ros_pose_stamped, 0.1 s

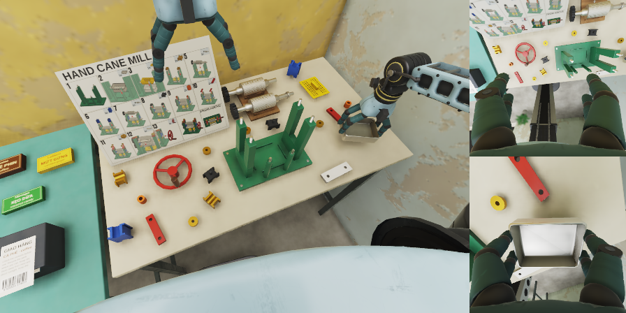R 447 -510 82, 0 0 -100, -34 -94 0, 98, tips 19 -57 132, 19 58 132, -19 58 132, -19 -57 132. L 461 -30 397, 0 0 -100, 0 -100 0, 112, tips 19 66 131, 19 -66 131, -19 -66 131, -19 66 131. Base. Camera 119 -19 650, 48 -11 -87, -23 -97 0
right_pose: {position: {x: 0.4470, y: -0.5096, z: 0.0816}, orientation: {x: -0.985, y: 0.170, z: -0.001, w: 0.001}}
right_gripper: {position: 0.0984}
right_thumb: {thumb_x: 0.0186, thumb_y: -0.0568, thumb_z: 0.1316}
right_index: {index_x: 0.0186, index_y: 0.0578, index_z: 0.1318}
right_middle: {middle_x: -0.0186, middle_y: 0.0580, middle_z: 0.1317}
right_ring: {ring_x: -0.0186, ring_y: -0.0568, ring_z: 0.1320}
left_pose: {position: {x: 0.4615, y: -0.0301, z: 0.3970}, orientation: {x: -1.000, y: 0.000, z: 0.001, w: 0.001}}
left_gripper: {position: 0.1117}
left_thumb: {thumb_x: 0.0185, thumb_y: 0.0661, thumb_z: 0.1310}
left_index: {index_x: 0.0186, index_y: -0.0661, index_z: 0.1310}
left_middle: {middle_x: -0.0186, middle_y: -0.0661, middle_z: 0.1310}
left_ring: {ring_x: -0.0186, ring_y: 0.0661, ring_z: 0.1310}
base: {forward: 0.0000, left: 0.0000, turn_left: 0.000}

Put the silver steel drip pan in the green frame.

right_pose: {position: {x: 0.4464, y: -0.4783, z: 0.1577}, orientation: {x: -0.990, y: 0.144, z: -0.001, w: 0.002}}
right_gripper: {position: 0.0839}
right_thumb: {thumb_x: 0.0186, thumb_y: -0.0332, thumb_z: 0.1333}
right_index: {index_x: 0.0186, index_y: 0.0203, index_z: 0.1322}
right_middle: {middle_x: -0.0186, middle_y: 0.0206, middle_z: 0.1322}
right_ring: {ring_x: -0.0186, ring_y: -0.0207, ring_z: 0.1323}
left_pose: {position: {x: 0.4612, y: -0.0297, z: 0.3971}, orientation: {x: -1.000, y: 0.000, z: 0.000, w: 0.001}}
